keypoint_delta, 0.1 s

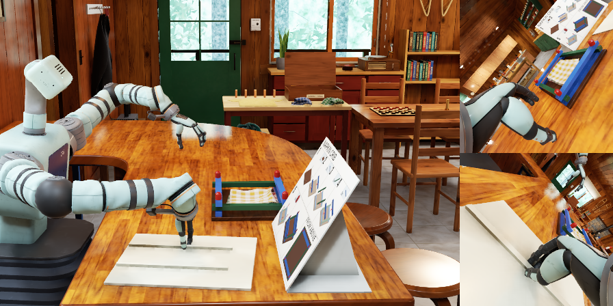R -119 606 1431, 1 100 0, 9 0 100, 5, tips 13 28 104, 20 45 105, 3 46 105. L -133 464 1958, 18 98 -3, -96 18 21, 61, tips 13 -3 105, 17 -76 106, 4 -76 105. Base. Camera 1626, 0 24 97, 100 0 0

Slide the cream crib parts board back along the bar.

R498501498499499505498499495t502520492i497488495m501494497 L500500500t500500500i500500500m500500500 B500500500
